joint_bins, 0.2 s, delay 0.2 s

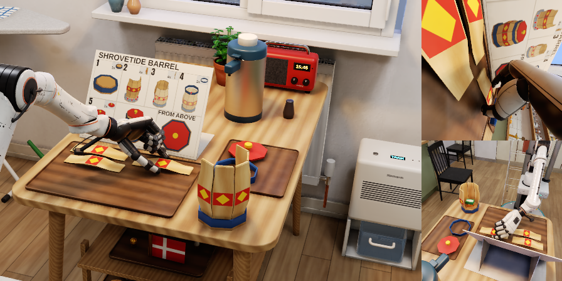R joints 0 41 90 -103 44 45, 798 -177 776, 2 -76 -64, 100 0 2, 38, tips 21 25 177, 22 107 178, 9 62 105, -14 57 94, -30 55 85. Torso joints 361. Base. Camera -829 -774 1772, 85 23 -47, 28 -96 4

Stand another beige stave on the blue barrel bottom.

128 128 128 128 128 128 56 128 133 128 128 124 128 128 128 128 128 128 128 128 128 128 128 128 128 128
